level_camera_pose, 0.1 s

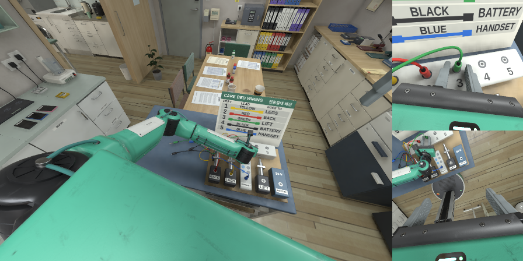R 380 157 174, 0 100 0, 91 0 -41, 110. L 301 665 414, 41 64 65, 84 1 -54, 30. Base. Head 24 52. Camera 745, 0 79 61, 100 0 0
R595539293500600500591500459110 L575666354541564565584501446030 B500500500 E500500

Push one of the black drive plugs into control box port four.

E499500
